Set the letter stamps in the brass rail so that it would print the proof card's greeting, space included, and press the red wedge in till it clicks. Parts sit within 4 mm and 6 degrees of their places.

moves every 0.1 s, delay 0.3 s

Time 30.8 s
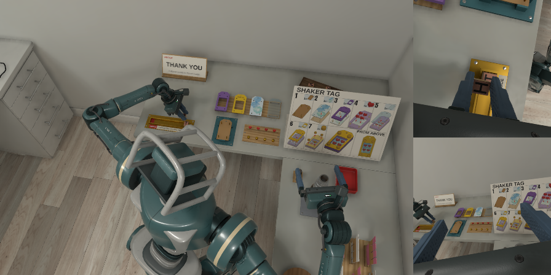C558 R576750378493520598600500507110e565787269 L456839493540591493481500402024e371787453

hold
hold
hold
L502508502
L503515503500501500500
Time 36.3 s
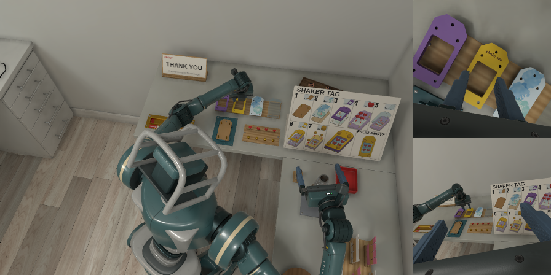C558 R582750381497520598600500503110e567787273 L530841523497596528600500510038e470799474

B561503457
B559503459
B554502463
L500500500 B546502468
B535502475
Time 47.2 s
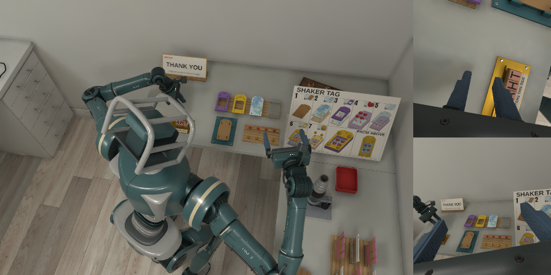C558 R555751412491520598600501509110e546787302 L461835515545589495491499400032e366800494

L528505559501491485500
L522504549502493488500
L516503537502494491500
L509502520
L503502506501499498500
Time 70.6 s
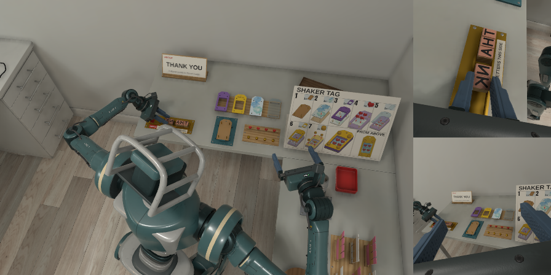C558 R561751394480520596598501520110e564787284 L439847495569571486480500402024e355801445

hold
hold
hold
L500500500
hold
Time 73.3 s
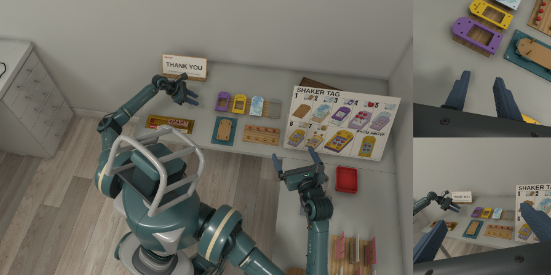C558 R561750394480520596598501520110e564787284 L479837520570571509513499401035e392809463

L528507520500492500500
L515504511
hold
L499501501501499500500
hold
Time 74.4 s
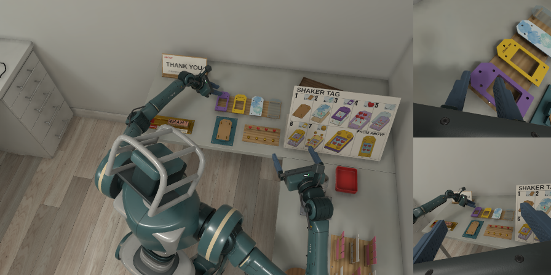C558 R561751394480520596598501520110e564787284 L501840534567571523532500405035e414806465

B526500464
B534500453
B541499443
B546498436
B550498430
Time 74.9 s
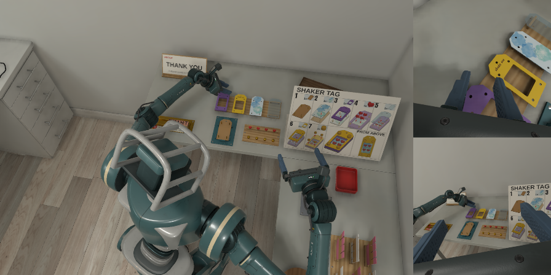C558 R568750392488520597599500512110e562787281 L520840536569571517524500403035e432806478

B553498427
B554498425
B553498425
B551498428
B547498434
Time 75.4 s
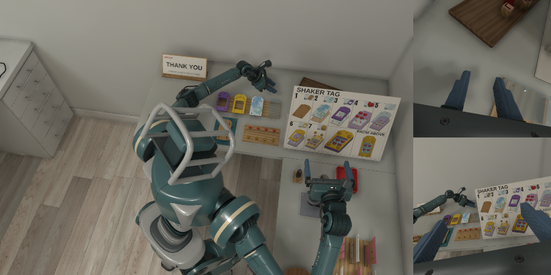C558 R591750382514520597599500486110e556787276 L582840533571571498498500400035e483806500

B542498441
B536499450
B529500460
B520500471
B511500484
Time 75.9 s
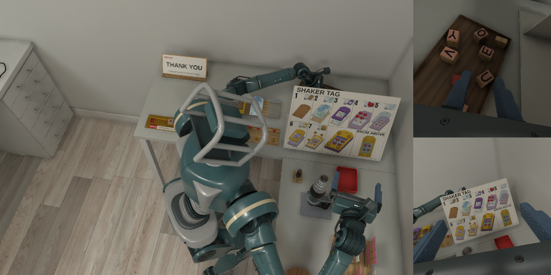C558 R610751366538520590592501461110e549787272 L640841515568571481473500404035e533806507

hold
hold
L498504498500500500497 B500500500
L497509495
L498511496
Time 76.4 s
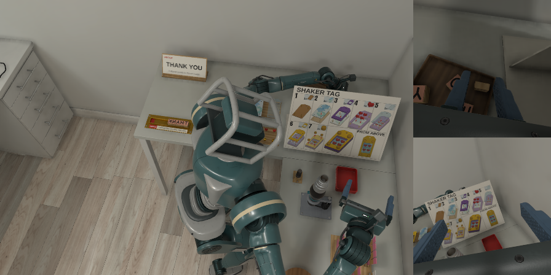C558 R614751360545520587589501454110e548787272 L655840507566571476466500406035e545806507

L499509499
L500509500
L500510500
L500508500
L500505500
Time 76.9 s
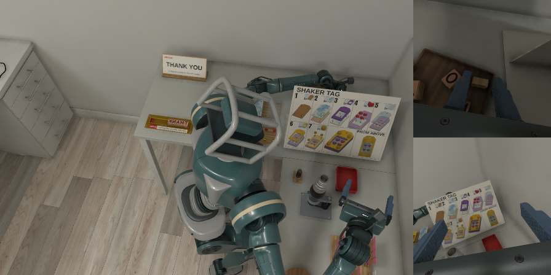C558 R614750360545520587589501454110e548787272 L654845505566571476466500406032e544809507

hold
hold
L500500500500500500467
hold
hold
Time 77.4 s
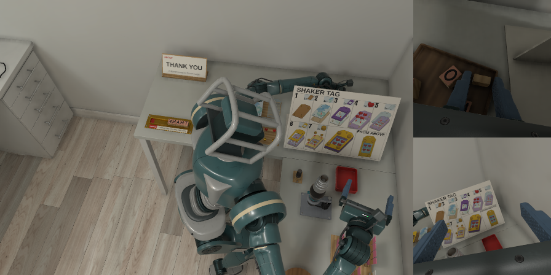C558 R614751360545520587589501454110e548787272 L655848505566571476465500406032e544809506

hold
hold
hold
L500484500
L497469501500501500500
L481466503500504500500
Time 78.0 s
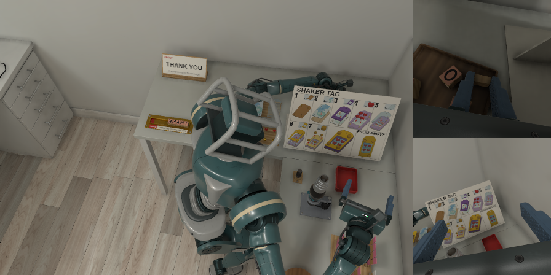C558 R614751360545520587589501454110e548787272 L655848505566571476465500406024e544809506

L463473506500507500500
L448485509500511500500
L438495510499513500500
L434500510499513500500
L434502510499514501500
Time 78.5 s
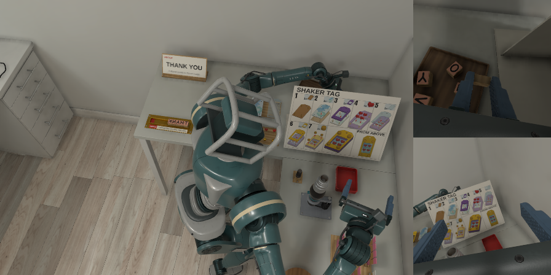C558 R614751360545520587589501454110e548787272 L640834508564571470456501410024e531807517

L434505510499514501500
L433507511500514500500
L433508511500513500500
L437508510499513501500
L448507508499511501500
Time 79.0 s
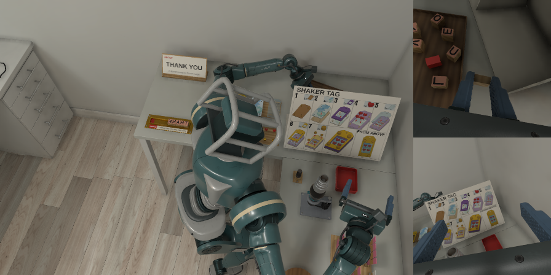C558 R614751360545520587589501454110e548787272 L604835514554571455436501423024e500804528

L461506506500508500500
L478503504500505500500
hold
hold
hold
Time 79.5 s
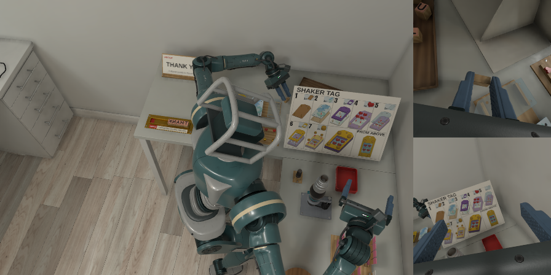C558 R614750360545520587589501454110e548787272 L580838518546571446424500435024e482793530

hold
hold
L499501500
hold
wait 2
B498500503
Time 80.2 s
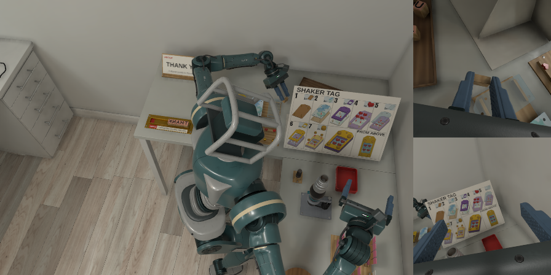C558 R614751360545520587589501454110e548787272 L580838518545571446423500436024e482793530

B492500511
B483499524
B474498536
B465498547
B459497556
L499500500 B454496564
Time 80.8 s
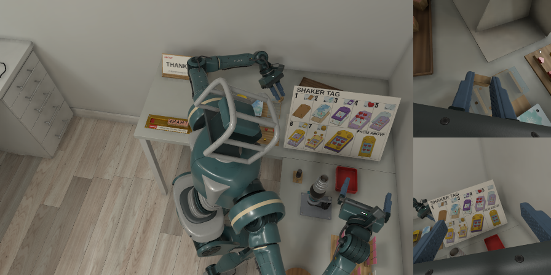C558 R612751364540520589591501459110e550787273 L569838520548571448427500432024e467793526

B450496570
B447495574
B446495575
B447495574
B449495571
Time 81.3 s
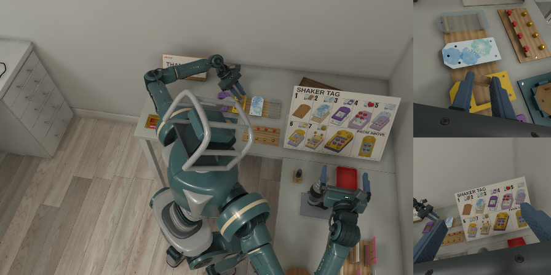C558 R594751379518520596598501482110e556787276 L516838521559571461445500416024e413793501

B453496565
B458497559
B464497550
B471498540
B480499528
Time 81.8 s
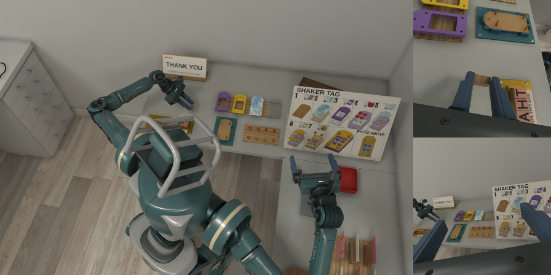C558 R571750391491520598600500509110e562787282 L457838506567571479470500405024e365793461

B489499516
hold
hold
hold
hold
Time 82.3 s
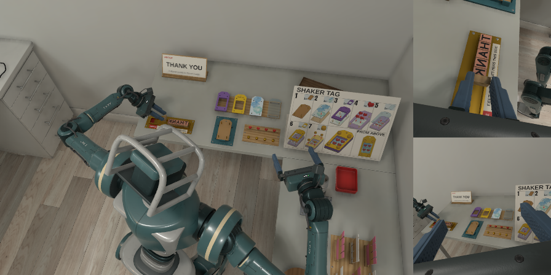C558 R560750394480520596598500520110e564787284 L434838495569571487481500402024e350793443

hold
hold
L501507501
L502514503
L502517502
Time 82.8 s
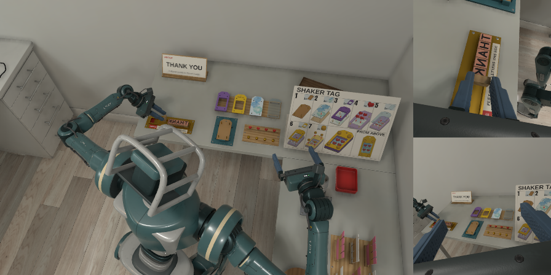C558 R561751394480520596598501520110e564787284 L435838496569571486481500402024e351793444

L502517500
L502512500
L503507499
L502504499
L501503500
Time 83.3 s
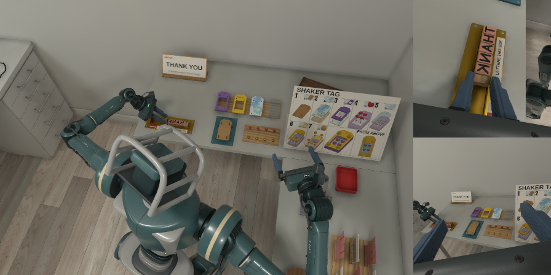C558 R561751394480520596598501520110e564787284 L436846496569571486481500402024e353798444

hold
hold
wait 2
L500501500500500500510
L500501500500500500509
hold
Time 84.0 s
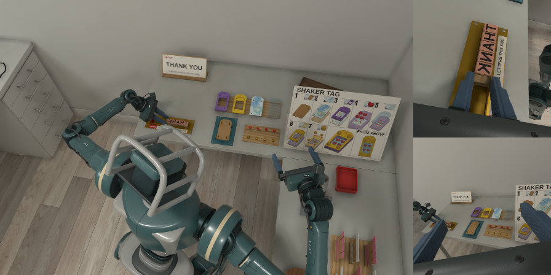C558 R561751394480520596598501520110e564787284 L436847496569571486481500402024e353799444

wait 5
L501499500
hold
hold
hold
L500484500
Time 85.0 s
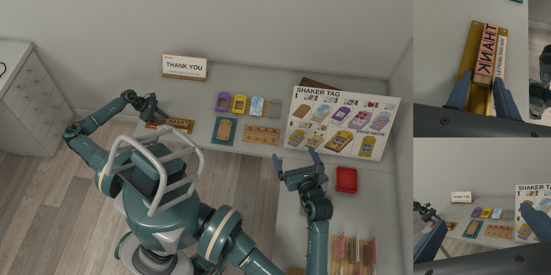C558 R561751394480520596598501520110e564787284 L436847496569571486481500402033e353799444

L502469505500498500500
L508468525500489500500
L516478546500479500500
L520490559500473500500
L522498565500470500500
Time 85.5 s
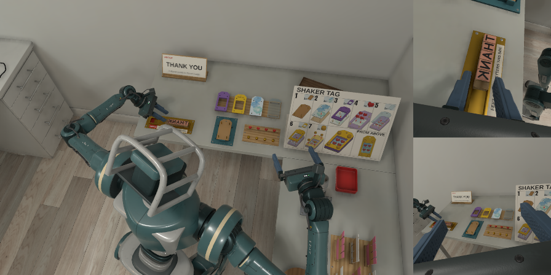C558 R561750394480520596598501520110e564787284 L438837501570571491488500401033e354797446

L522504567501469500500
L520507565501470500500
L516507554501475500500
L512505540501482500500
L506503521501490500500
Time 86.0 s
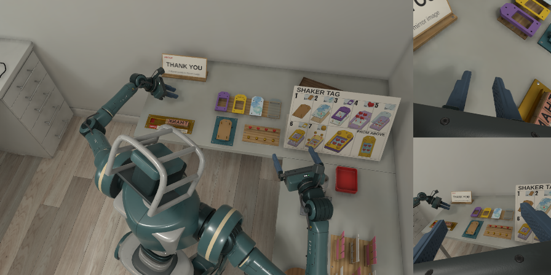C558 R561751394480520596598501520110e564787284 L449836535565571528541499409033e372804457

L501502507
hold
L500501500
hold
hold
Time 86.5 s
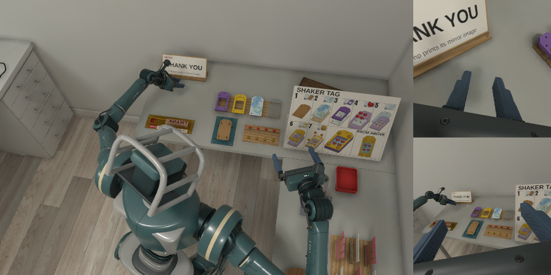C558 R561751394480520596598501520110e564787284 L453838546559571539556500417033e380805461

hold
L500501500
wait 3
B502500497
B507500489
B515500478
B523500467
B530500456
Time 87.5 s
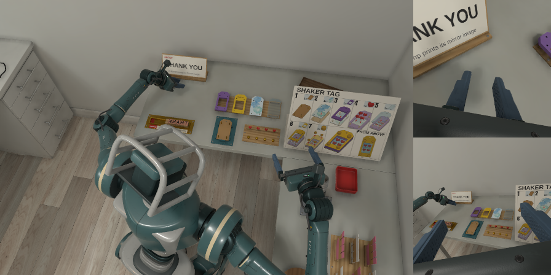C558 R561750394481520596598500519110e563787283 L454838546559571539555500416033e383805463

B535499447
B540499439
B545499433
B548498428
B550497425
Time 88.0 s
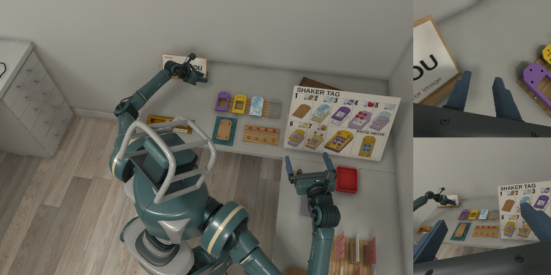C558 R575750388497520598600500503110e559787278 L494838555565571529541500409033e413805487

B550498424
L500499500500499500500 B550498423
B548498426
B546498431
B542498437
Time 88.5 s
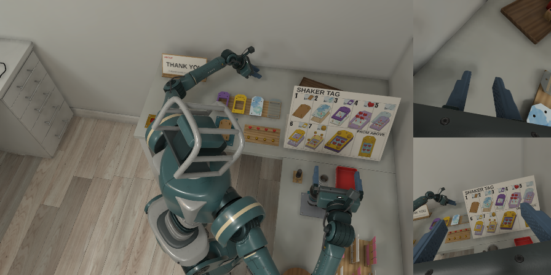C558 R597751373524520595597501475110e550787271 L566838556570571510514500401033e470805513

L499500500 B537499444
B531500453
B524500463
B517500474
B510500485
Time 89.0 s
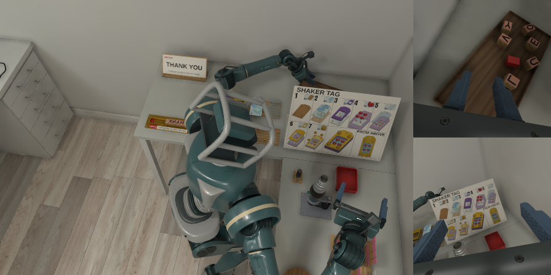C558 R611751355547520586588501452110e542787268 L626838540570571493490500401033e520805522

hold
hold
hold
hold
hold
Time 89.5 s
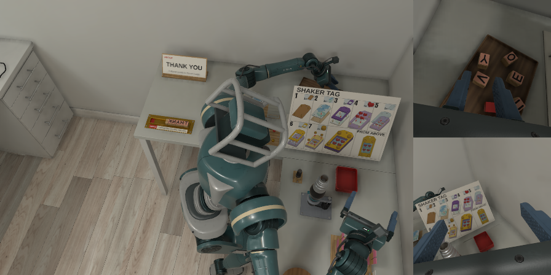C558 R615751349552520583584501446110e540787267 L642838533569571488483500401033e531805522

hold
L517503496500500500497
L535507493500500500497
L540510491
L533509493
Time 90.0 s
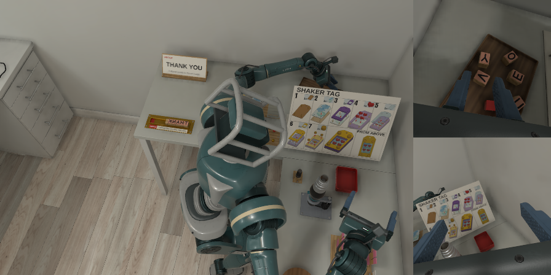C558 R614750349552520583584500446110e540787267 L644838533570571488483500401033e534805521

L519505496
hold
hold
hold
hold
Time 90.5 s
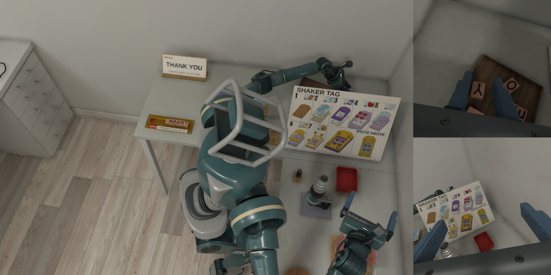C558 R614751349552520583584501446110e540787268 L658842530570571488483500401030e549805512

hold
hold
L499500501
hold
L500500500
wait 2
L499506500500500500497
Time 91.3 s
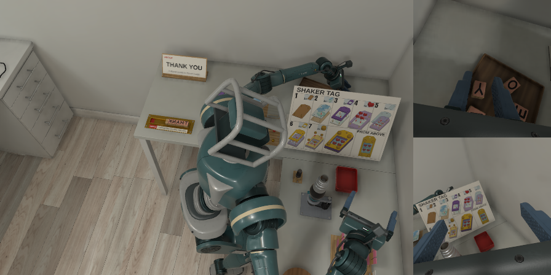C558 R614751349552520583584501446110e540787268 L658842530570571488483500401030e548805513

L498512500
L498514500
L499512500
hold
L500502500
hold
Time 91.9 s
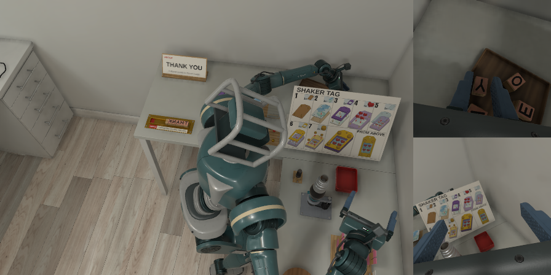C558 R614751349552520583584501446110e540787268 L657847530570571488483500401027e548807512

L500500500500500500473
hold
L500500500
hold
hold
hold
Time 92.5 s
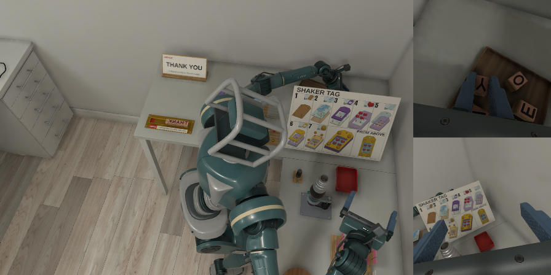C558 R614751349552520583584501446110e540787267 L657848530570571488483500401019e548807512

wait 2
L500485500
L497470500500501500500
L484465497500506500500
L468469494500512500500
L452480491500518500500
L440490488500523500500
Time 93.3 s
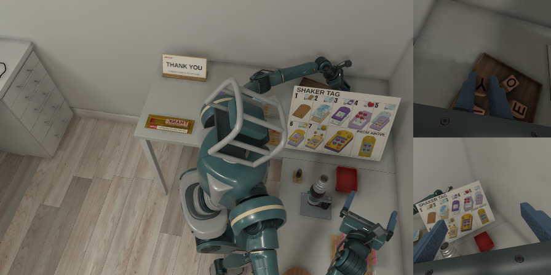C558 R614751349552520583584501446110e540787267 L655838529569571486479500402018e545804516

L435496487499525501500
L434498488499525501500
L434500488499525500500
L434501488499525500500
L434503489499525500500
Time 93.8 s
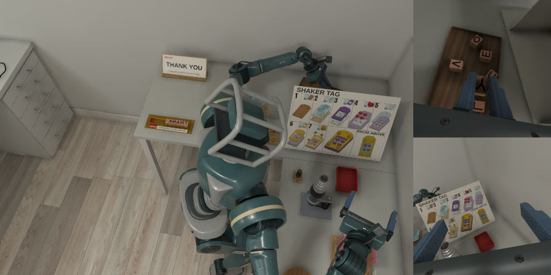C558 R614751349552520583584501446110e540787268 L623831524558571460443501418018e519802527

L436504489500524500500
L447503491500519501500
L460502494499515501500
L478501497499509500500
hold
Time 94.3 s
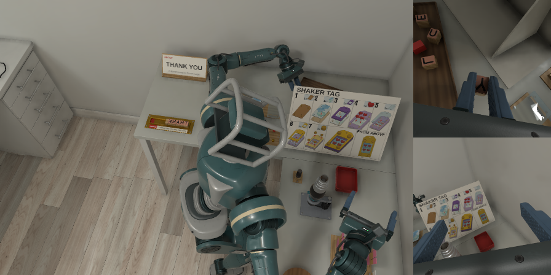C558 R614750349552520583584501446110e540787268 L590833518537571440414501448018e497790531

hold
hold
B499500500
B495502502
B488505505
L499500500 B480509508
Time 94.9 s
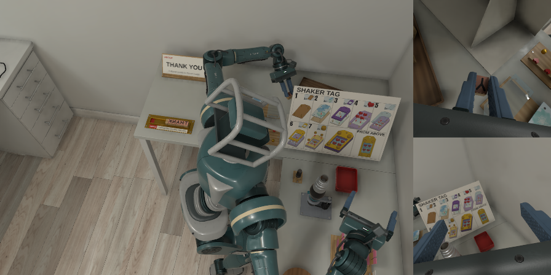C558 R614751349552520583584501446110e540787267 L584833518532571437410500455018e495787531

B472513511
B464516514
B457518517
B451520519
B447522521
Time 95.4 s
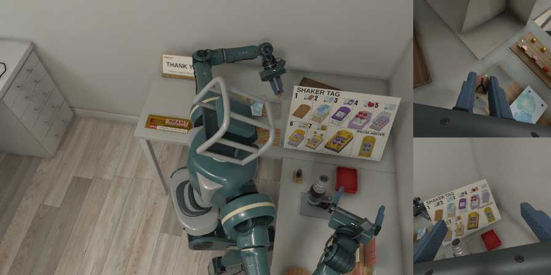C558 R603751355549520585586501449110e531787271 L567833522534571438412500452018e477787533

B443524523
B440526524
B438527524
B437526525
B438526525
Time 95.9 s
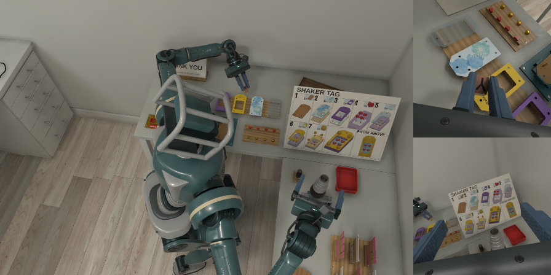C558 R573751368542520588590501457110e509787278 L523833531539571441416500445018e433787534

B440525524
B443524522
B446523521
B451521519
B457518517
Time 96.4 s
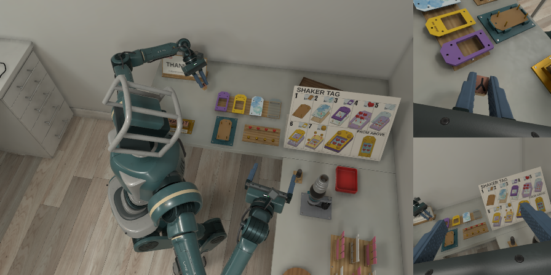C558 R539750379534520592594500465110e483787283 L474833537544571445422500438018e384787532

B464515515
B471513512
B479510509
B487506505
hold
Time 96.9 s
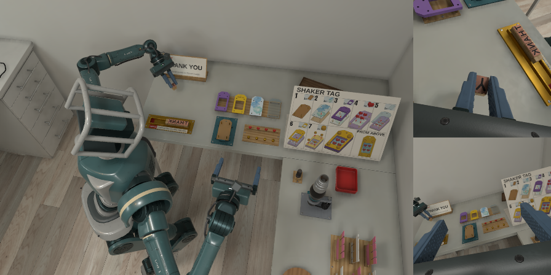C558 R516750384528520594596500471110e466787286 L441833538548571448426500433018e351787527

hold
hold
hold
hold
hold
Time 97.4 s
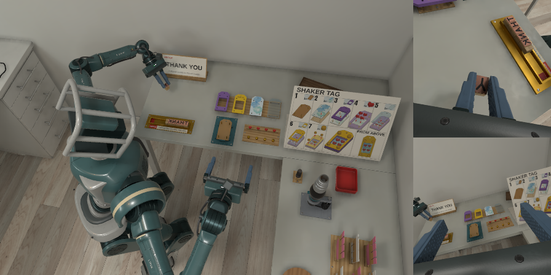C558 R513751385527520594596501472110e464787286 L436833538548571448426500432018e347787527

L497500485500509500500
L494500469500518500500
L493500458500525500500
L491501452500529500500
L490502451500530500500
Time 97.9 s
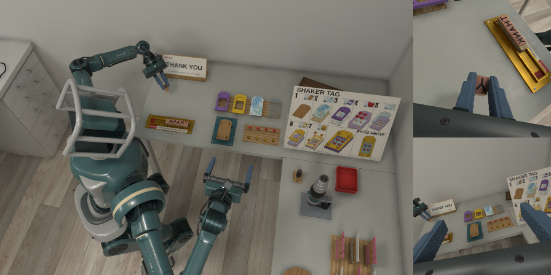C558 R512751385527520594596501472110e464787286 L435833532541571442418500442018e347788527

L490504452499529500500
L491506453499529500500
L490508455500529501500
L493511466500522500500
L496514479500513500500
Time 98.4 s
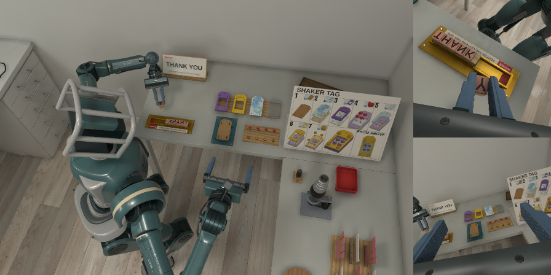C558 R512751385527520594596501472110e464787286 L430835505504571429400500495018e354798527

L498510490500506500500
hold
hold
hold
hold
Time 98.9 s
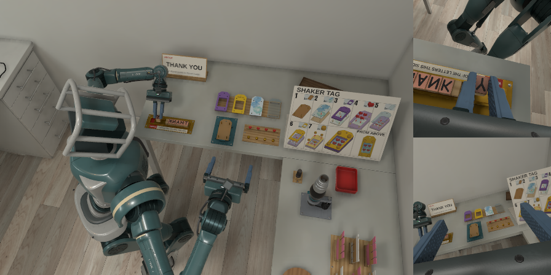C558 R512751385527520594596501472110e464787286 L427840495487571431402500518018e360804526

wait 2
L501501501
hold
L500500500
hold
L500500500
L501504502500501500500
L503509504
L503513503500501500500
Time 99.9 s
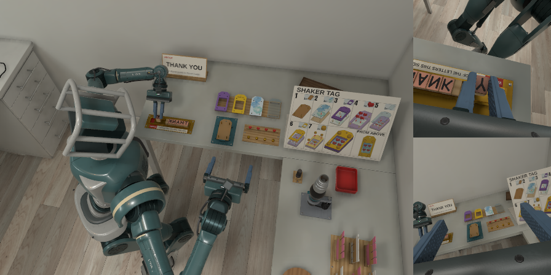C558 R512751385527520594596501472110e464787286 L428840495487571431402500518018e360804526

L502515501
L501512499
L501508500
L501504500
L501502500
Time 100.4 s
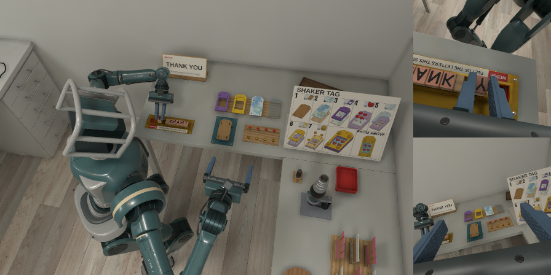C558 R512751385527520594596501472110e464787286 L429846496486571431402500520018e361807526

hold
hold
hold
L500500499500500500510
L500500500500500500506
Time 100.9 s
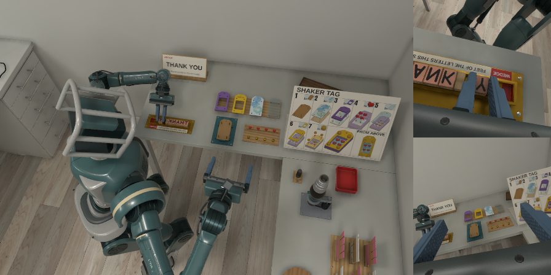C558 R512751385527520594596501472110e464787286 L429848496486571431402500520018e362808525

hold
L500500500
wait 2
L500485500
L500471503500498500500
L503467517501490500503
